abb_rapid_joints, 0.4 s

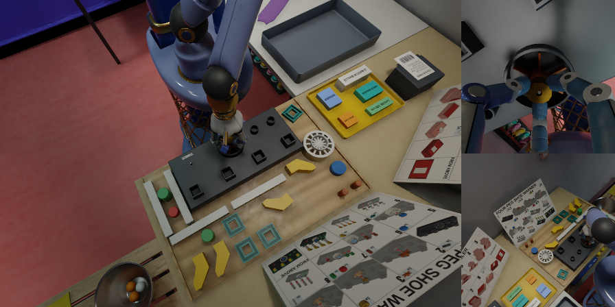R joints -57 36 -78 137 53 47 91, 369 -47 94, 4 1 -100, -87 -49 -3, 21, tips 0 -18 145, 18 9 146, -14 10 146. Torso joints 517. Base. Camera 670 -166 726, -37 14 -92, 48 87 -6
MoveAbsJ [-57.5,35.9,-78.2,136.8,53.4,46.8,91.1], vmax, fine, tool0;
g_MoveTo 20.6;
Set_thumb [0.0,-17.8,145.5];
Set_index [17.5,8.8,146.3];
Set_middle [-14.1,10.4,145.6];
Set_torso [517.4];
Set_base [0.0,0.0,0.0];

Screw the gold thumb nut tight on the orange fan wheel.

MoveAbsJ [-57.4,35.7,-78.0,136.9,53.4,46.6,90.5], vmax, fine, tool0;
g_MoveTo 20.0;
Set_thumb [0.0,-18.9,145.5];
Set_index [17.2,9.9,146.3];
Set_middle [-15.3,10.2,146.4];
Set_base [0.2,0.1,0.0];
